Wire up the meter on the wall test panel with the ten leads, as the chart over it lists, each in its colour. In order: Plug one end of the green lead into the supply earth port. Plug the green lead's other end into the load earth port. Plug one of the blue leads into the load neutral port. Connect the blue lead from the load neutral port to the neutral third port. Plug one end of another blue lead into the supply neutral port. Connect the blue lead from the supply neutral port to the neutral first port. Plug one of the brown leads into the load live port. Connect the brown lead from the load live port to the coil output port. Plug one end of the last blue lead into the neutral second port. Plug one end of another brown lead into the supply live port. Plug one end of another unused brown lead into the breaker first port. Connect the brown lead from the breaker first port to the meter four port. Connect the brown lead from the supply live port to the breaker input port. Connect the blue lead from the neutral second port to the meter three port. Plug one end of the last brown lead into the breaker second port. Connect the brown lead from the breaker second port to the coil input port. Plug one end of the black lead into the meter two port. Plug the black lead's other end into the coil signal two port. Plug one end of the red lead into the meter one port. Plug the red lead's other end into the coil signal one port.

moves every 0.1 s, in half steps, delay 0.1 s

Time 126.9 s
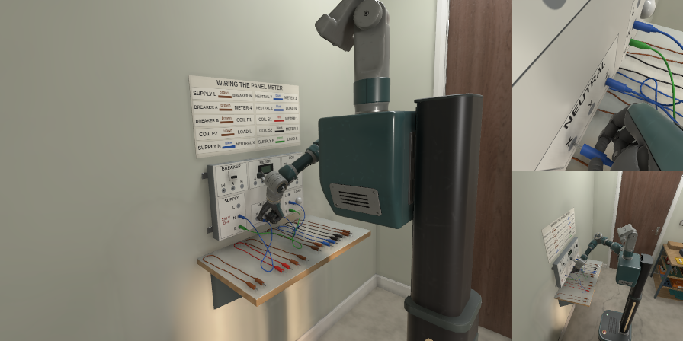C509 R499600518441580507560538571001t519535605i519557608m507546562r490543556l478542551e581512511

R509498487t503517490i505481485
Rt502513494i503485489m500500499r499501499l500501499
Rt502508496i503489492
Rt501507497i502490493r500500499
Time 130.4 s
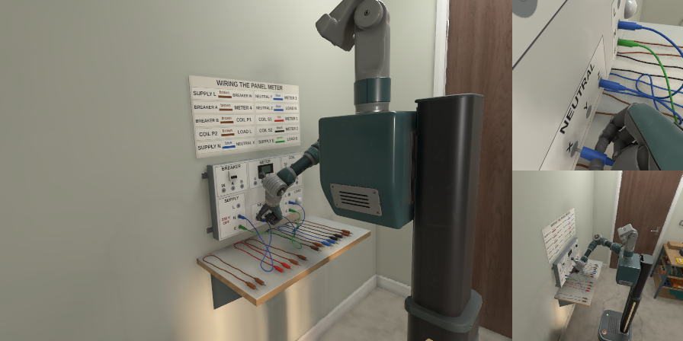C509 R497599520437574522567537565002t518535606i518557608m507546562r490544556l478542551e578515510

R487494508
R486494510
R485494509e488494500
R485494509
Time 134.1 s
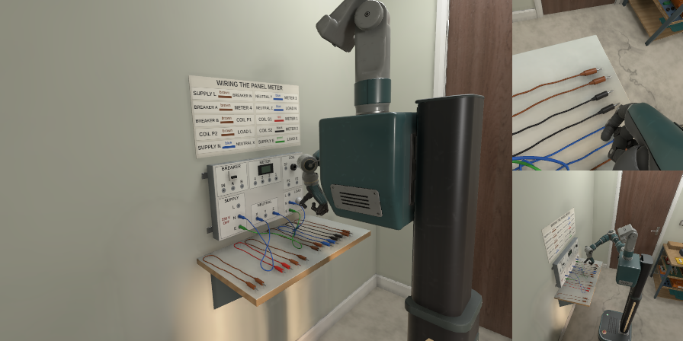C509 R554592520461588526586545477027t516518606i516576608m507543574r490540566l479539560e622511506

R593530526491540492500
R583534523487540487500
R573536520485538483500
R558536517483536482500
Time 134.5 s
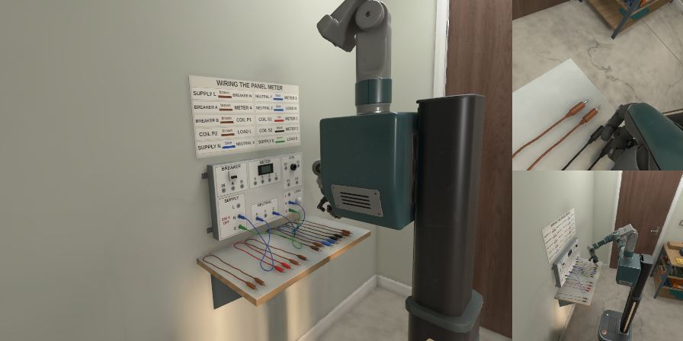C509 R574600526475593527578536449027t516518606i516576608m507543574r490540566l479539560e634514501

R544536512479534481500
R529534510474530481500e460508521
R520532506474524481500e447506525
R512524503477520485500e450514522
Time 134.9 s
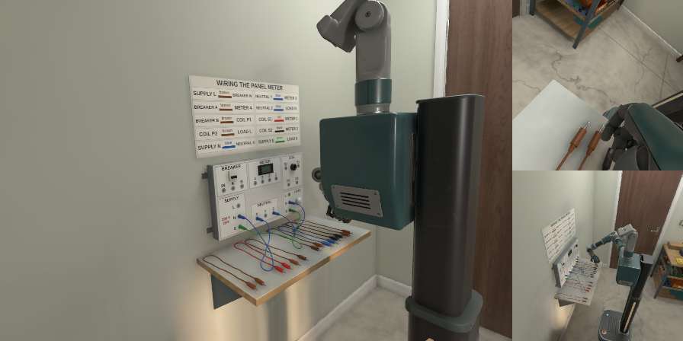C509 R584608528495599515566515427027t516518606i516576608m507543574r490540566l479539560e629517503

R504518501480516487500
R501510498488508492500
hold
hold
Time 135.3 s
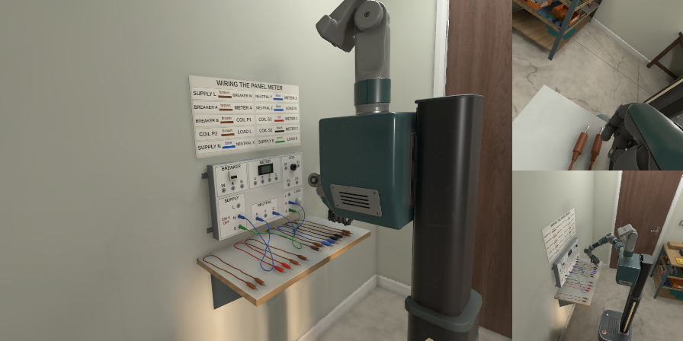C509 R585611529504600503560500420027t516518606i516576608m507543574r490540566l479539560e621519507

hold
hold
R505508492
R510520485499498502500
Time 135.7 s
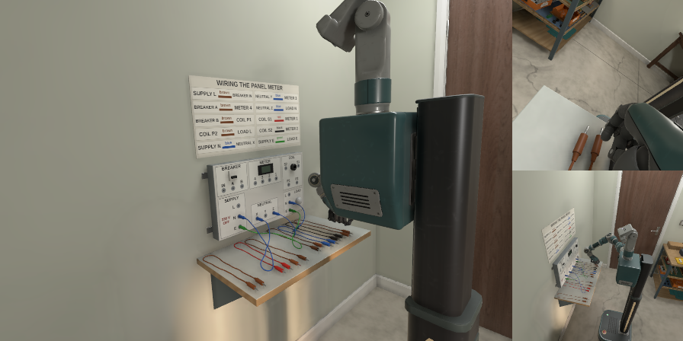C509 R585611528504600503560500420027t516518606i516576608m507543574r490540566l479539560e621519507

R515524481
R514524483499498502500
R510522485
R507520490
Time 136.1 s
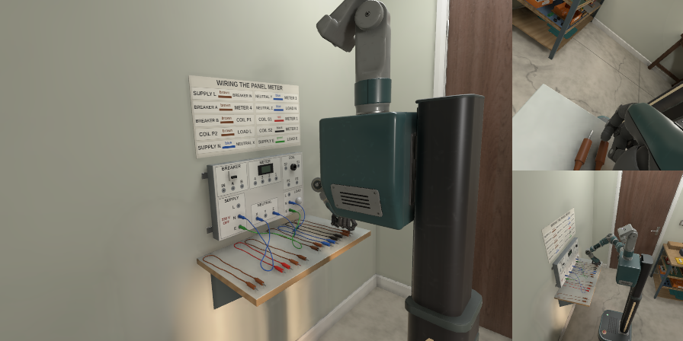C509 R588617525503600502561500421027t516518606i516576608m507543574r490540566l479539560e622521506

R503518492
R501516496
R501512498
R503510502
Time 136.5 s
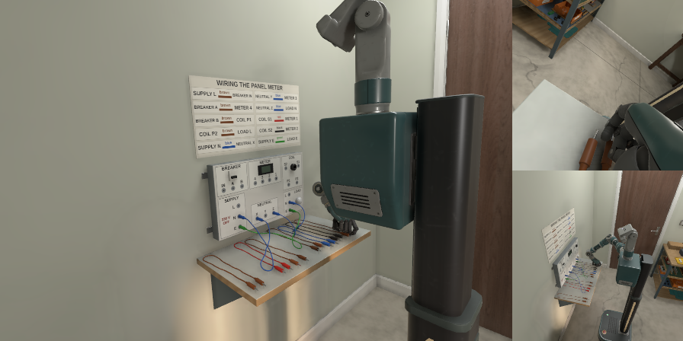C509 R589621524503600502561500421027t516518606i516576608m507543574r490540566l479539560e622523506

R513504509
R523502515
R527502518
R523500515t500503500i500498501
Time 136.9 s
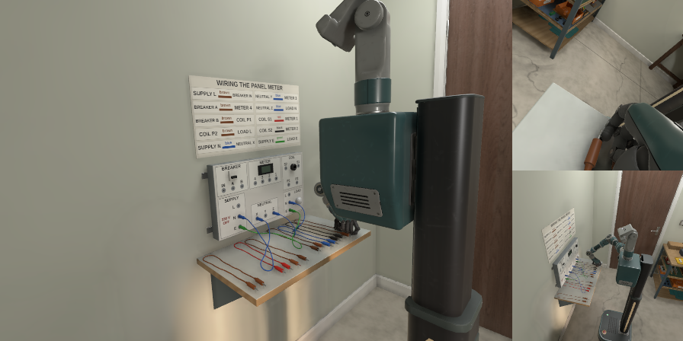C509 R592622527503600502561500421027t516518606i516575607m507543574r490540566l479539560e622523506

R514486507t501508500i501492501
R503472499503502499500i501496500
R498468496506510499500t501513496i502488495m500500497r500500498l500501498
R498472496508522496500t502520492i503482490r500500497l500500497
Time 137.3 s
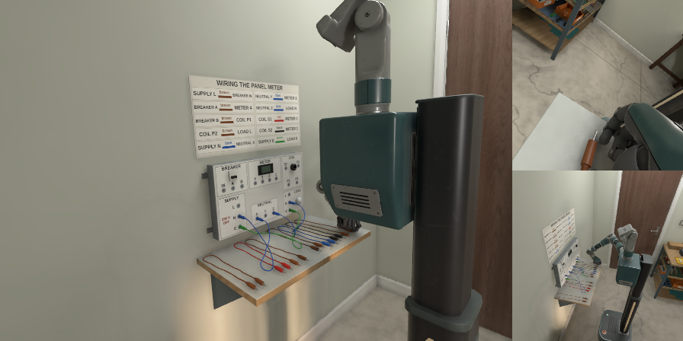C509 R594618529503600503560501420017t517525606i517570607m507543574r490540566l479539560e625522505

R499478497512536493500t500496501i500498502m500500501r500500501l500500501
R500484500514546490500t500494503l500500502
R503488499514552490500t500494503i499503504m500500501r500500501l500500501
R506490502512552489500t501509497i502490495m500500497r500500497l500500498e506494499
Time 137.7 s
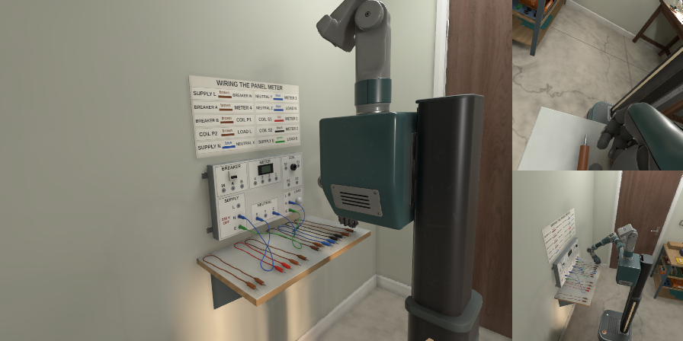C509 R594614529511599510535506407010t517529606i518564607m507543574r490540566l479539560e628520504

R509490501509552487500t500499500i500502500m499500500r499500500l501500500
R508492503505554484500i499506502r500500501l500500501
R511494502503554485500t500494502m500500502r500500502
R509496504498552484500t500498501
